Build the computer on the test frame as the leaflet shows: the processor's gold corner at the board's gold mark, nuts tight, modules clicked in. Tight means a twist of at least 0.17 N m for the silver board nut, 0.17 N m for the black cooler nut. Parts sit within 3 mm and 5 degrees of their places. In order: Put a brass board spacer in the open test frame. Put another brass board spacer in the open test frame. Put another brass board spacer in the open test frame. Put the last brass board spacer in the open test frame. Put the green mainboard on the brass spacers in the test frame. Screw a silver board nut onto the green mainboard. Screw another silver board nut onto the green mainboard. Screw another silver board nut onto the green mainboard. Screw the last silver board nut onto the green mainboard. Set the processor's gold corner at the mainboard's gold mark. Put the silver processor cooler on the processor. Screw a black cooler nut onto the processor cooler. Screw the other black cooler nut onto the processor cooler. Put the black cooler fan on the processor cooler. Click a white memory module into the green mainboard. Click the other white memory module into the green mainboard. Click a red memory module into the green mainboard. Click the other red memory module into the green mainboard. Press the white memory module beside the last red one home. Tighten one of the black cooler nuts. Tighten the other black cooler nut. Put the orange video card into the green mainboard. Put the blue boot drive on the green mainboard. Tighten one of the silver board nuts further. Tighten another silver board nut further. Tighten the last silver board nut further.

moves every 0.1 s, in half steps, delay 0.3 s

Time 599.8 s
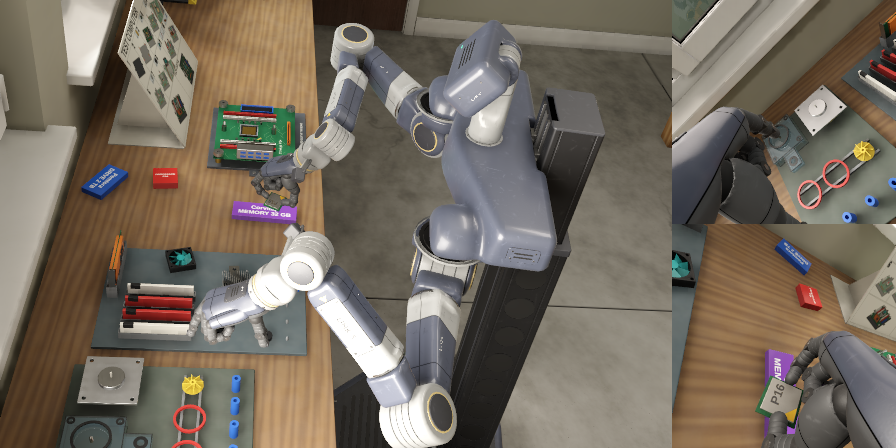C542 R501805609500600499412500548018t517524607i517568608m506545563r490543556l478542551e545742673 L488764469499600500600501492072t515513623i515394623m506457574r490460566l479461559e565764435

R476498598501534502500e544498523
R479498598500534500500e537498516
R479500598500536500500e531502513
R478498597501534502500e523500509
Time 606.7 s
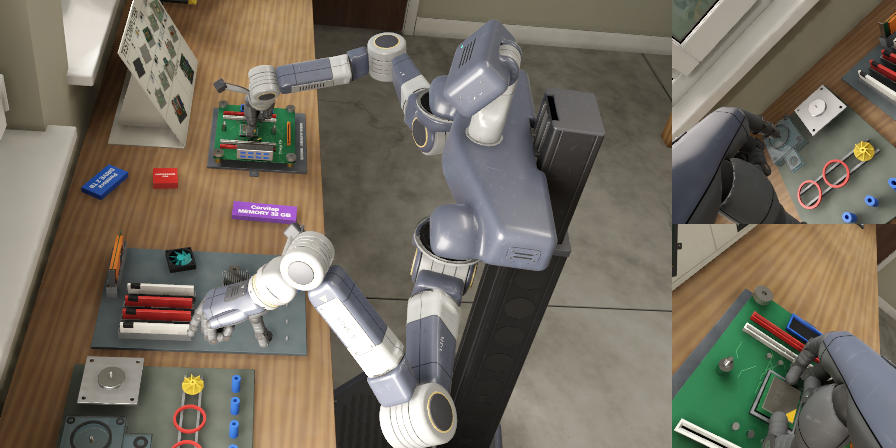C542 R482820690493600495496504600018t517524607i517568607m506545563r490543556l478542551e562753683 L488764469499600499600501492072t515513623i515394623m506457574r490460566l479461559e565764435

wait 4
Rt499502499i500497500
R503502501t500501500i500499500
Rt500499500i500501500
R503500501t500497500i500503500
Rt499496500i499504500
Rt499496500i499505500
Ri499504500
Rt500499500i499503501
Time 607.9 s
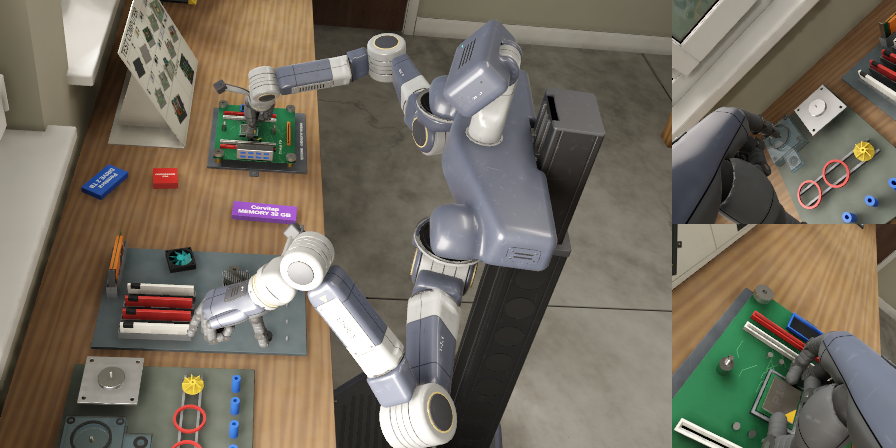C542 R482820690493600495496504600020t517522607i517569607m506545563r490543556l478542551e562753683 L488764469499600499600501492072t515513623i515394623m506457574r490460566l479461559e565764435

Ri499502501
Ri500501500m500499502r500499501l500499501
Rm500499506r500499502l500499504
Rm500498507r500498506l500499503
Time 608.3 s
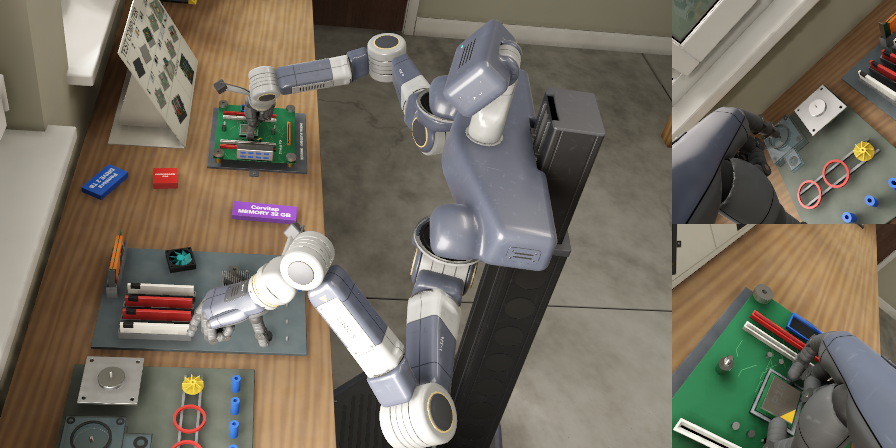C542 R482820690493600495496504600026t516519607i516574608m506545563r490543556l478542551e562753683 L488764469499600499600501492072t515513623i515394623m506457574r490460566l479461559e565764435

Rt500500499m500499507r500500504
Rm500500505r500499503l501498503
Rm500501504r500500502
Rl501499503
Rm500500502r500500502
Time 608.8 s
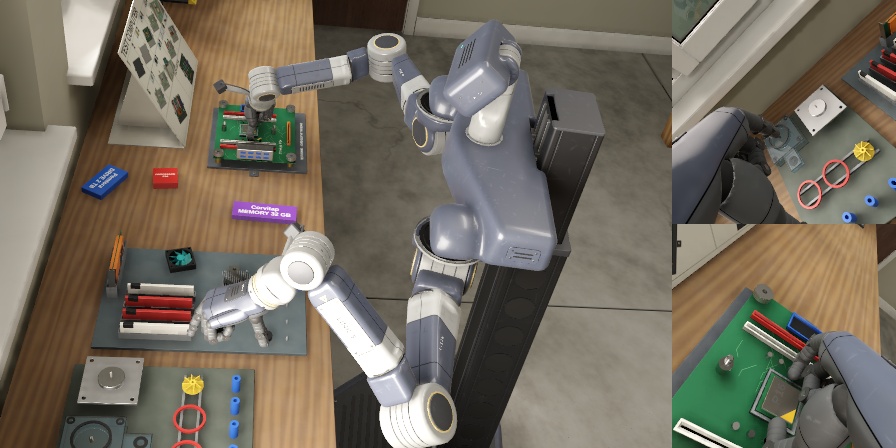C542 R482820690493600495496504600025t516519607i516574607m506543570r490542561l478540555e562753683 L488764469499600499600501492072t515513623i515394623m506457574r490460566l479461559e565764435

Rr500500502l500500502
Rr500500502
Rr500500502
Rl500500501
Rr500499501
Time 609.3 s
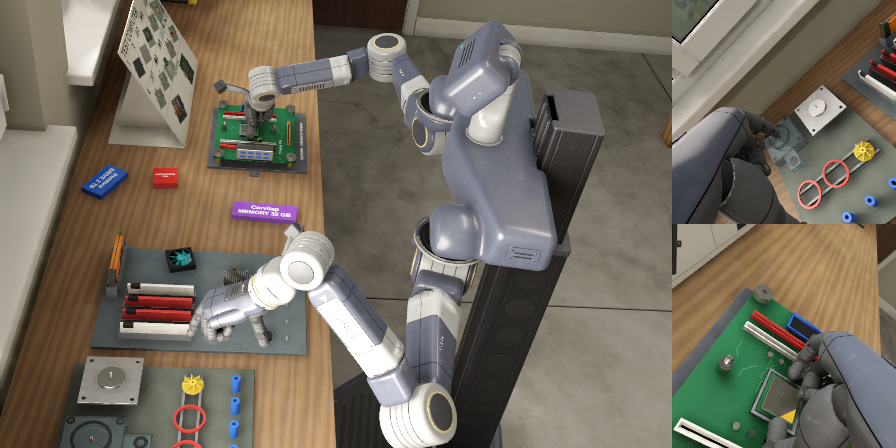C542 R482820690493600495496504600025t516519606i516574607m506543574r490541565l478539559e562753683 L488764469499600499600501492072t515513623i515394623m506457574r490460566l479461559e565764435

Rr500499501
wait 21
R500484500
R501466502e500478500 Le500500500
R503458501e503476501
R503460501e503480501
R502474499e499484498
